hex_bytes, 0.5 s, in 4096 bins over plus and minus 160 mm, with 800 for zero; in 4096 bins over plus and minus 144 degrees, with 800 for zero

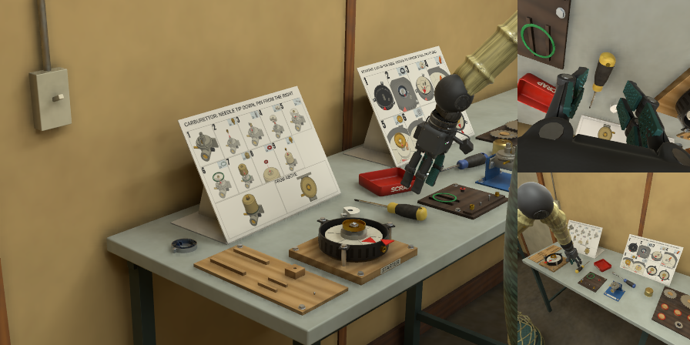R 374 705 1915, -25 95 19, -63 -1 -78, 56. Camera 809, 0 34 94, 100 1 0

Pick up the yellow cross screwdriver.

82F7CC8E18027FE8057EE
